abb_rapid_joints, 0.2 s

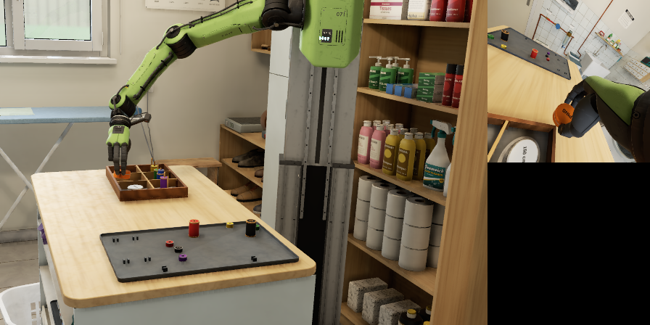R joints -46 67 57 38 64, 234 -613 103, 17 4 -99, 98 9 17, 43, tips 15 17 125, 24 75 125, 6 75 125, -10 42 56. Torso joints 928. Base. Camera 1972 -165 574, -97 -4 -24, -6 100 5
MoveAbsJ [-45.7,66.8,57.3,38.2,63.7], vmax, fine, tool0;
g_MoveTo 43.2;
Set_thumb [14.9,16.6,124.5];
Set_index [23.8,74.8,125.4];
Set_middle [6.4,74.8,124.9];
Set_ring [-10.0,42.4,55.7];
Set_torso [927.5];
Set_base [0.0,0.0,0.0];

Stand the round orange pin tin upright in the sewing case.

MoveAbsJ [-50.5,66.0,51.0,46.2,63.5], vmax, fine, tool0;
g_MoveTo 28.4;
Set_thumb [15.0,31.6,122.5];
Set_index [23.6,66.9,124.3];
Set_middle [6.3,67.6,123.1];
Set_ring [-10.0,43.2,55.7];
